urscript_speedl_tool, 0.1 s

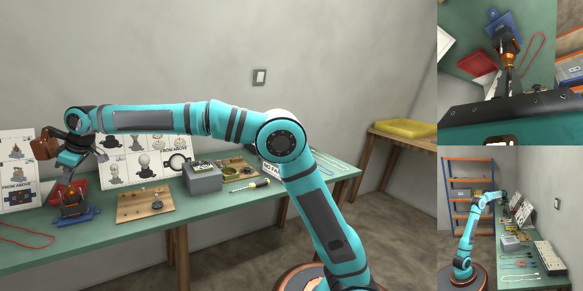R -486 368 562, -45 89 -6, 14 1 -99, 7. Camera 521, 1 39 92, 100 -2 0

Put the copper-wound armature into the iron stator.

speedl(in_tool([0.009, -0.001, 0.018, 0.00, 0.00, 0.00]), a=5)
rq_move(255)
